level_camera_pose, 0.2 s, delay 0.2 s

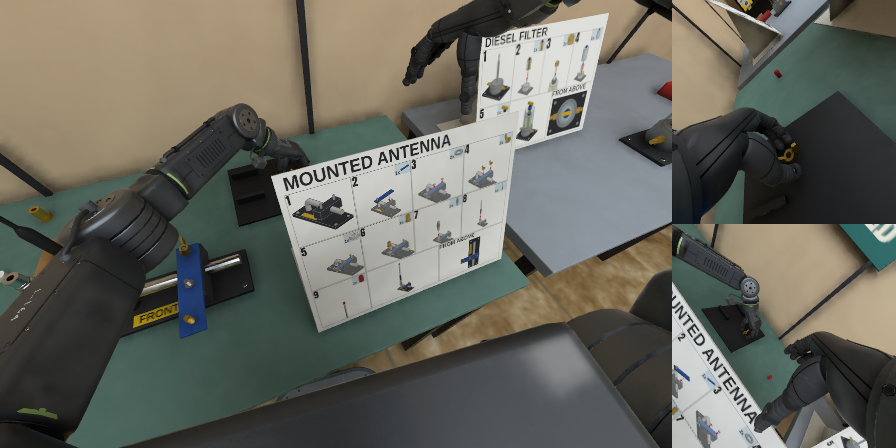R 141 191 360, -1 100 0, -63 0 78, 81, tips 13 -10 103, 18 89 104, 3 90 105, -11 90 102, -24 88 86. L -110 490 501, 0 100 0, -87 0 -49, 29, tips 13 -19 104, 20 -60 105, 5 -60 105, -9 -34 55, -18 -33 50. Base. Head -14 55. Camera 511, 0 82 57, 100 0 0
R535548340499600500437500578081t500500500i500500500m500500500r500500500l500500500 L472622375500600500413500451029t500500500i500500500m500500500r500500500l500500500 B500500500 E500500

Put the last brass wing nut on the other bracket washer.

L472623375500600500413500450020t500496500i500505500m500505500l500500499
